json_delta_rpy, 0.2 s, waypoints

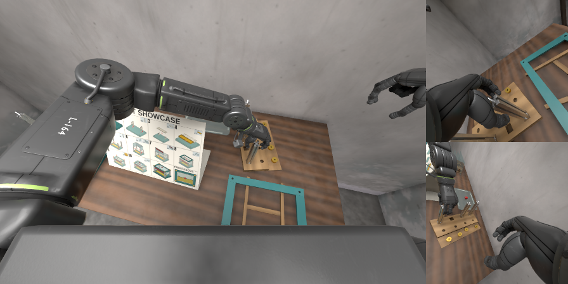R 391 -410 389, 0 0 -100, 91 42 0, 40, tips 13 13 104, 20 66 106, 6 65 105, -8 34 55, -18 33 50. L 414 -157 163, 0 0 -100, -5 100 0, 40, tips 12 -13 104, 20 -66 105, 5 -66 105, -8 -34 55, -18 -33 50. Base. Head 0 58. Camera 122 -3 667, 52 0 -85, 0 -100 0

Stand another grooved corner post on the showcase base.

{"right": {"position": {"x": 0.2, "y": 0.0, "z": -0.1}, "grip": 0.50, "thumb": {"thumb_x": 0.1, "thumb_y": 0.1, "thumb_z": 0.0}, "little": {"little_x": 0.4, "little_y": 0.0, "little_z": -0.7}}, "left": {"position": {"x": 0.1, "y": 0.0, "z": 0.1}, "grip": 0.37, "thumb": {"thumb_x": 1.0, "thumb_y": -6.0, "thumb_z": 0.0}, "index": {"index_x": 0.0, "index_y": 5.0, "index_z": 0.0}, "middle": {"middle_x": 0.0, "middle_y": 5.0, "middle_z": 0.0}, "little": {"little_x": 0.2, "little_y": 0.0, "little_z": 0.1}}}
